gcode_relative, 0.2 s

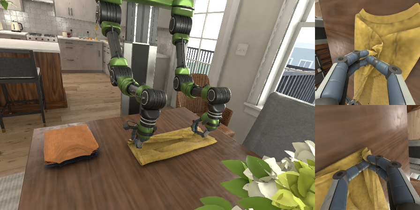R 576 -102 35, -55 -17 -82, -83 3 55, 0, tips 0 -5 141, 12 7 145, -12 7 145. L 540 214 42, -56 -17 -81, 78 24 -58, 0, tips 0 4 141, 12 -6 144, -12 -5 144. Base. Camera 1158 -210 465, -87 28 -39, 26 96 12

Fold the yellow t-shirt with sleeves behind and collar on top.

T1 G91 G1 X-1.4 Y-0.1 Z-0.8 A0.0 B0.0 C0.0 S0.5
T2 G91 G1 X-1.8 Y-0.1 Z-2.6
